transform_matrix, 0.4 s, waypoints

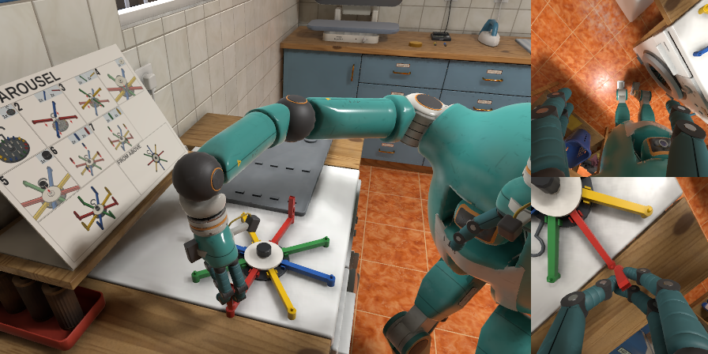R 645 -138 74, -7 10 -99, -6 99 11, 0, tips 0 -7 144, 12 12 147, -12 -1 142. L 346 137 206, 0 0 -100, 0 -100 0, 126, tips 0 75 145, 12 -74 147, -12 -74 147. Base. Camera 807 272 589, -43 -73 -54, -86 51 -1
right matrix: -0.995 -0.063 -0.074 0.645 -0.070 0.992 0.103 -0.138 0.067 0.107 -0.992 0.074; gripper: 0.000; thumb: 0.000 -0.007 0.144; index: 0.012 0.012 0.147; middle: -0.012 -0.001 0.142
left matrix: 1.000 0.001 0.000 0.346 0.001 -1.000 -0.001 0.137 0.000 0.001 -1.000 0.206; gripper: 0.126; thumb: 0.000 0.075 0.145; index: 0.012 -0.074 0.147; middle: -0.012 -0.074 0.147
base: 0.000 0.000 0.000

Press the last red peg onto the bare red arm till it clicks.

right matrix: -0.996 -0.050 -0.073 0.645 -0.059 0.991 0.119 -0.150 0.067 0.123 -0.990 0.061; thumb: 0.000 0.010 0.135; index: 0.012 -0.013 0.133; middle: -0.012 -0.010 0.137
left matrix: 1.000 0.001 0.000 0.346 0.001 -1.000 -0.001 0.136 0.000 0.001 -1.000 0.206
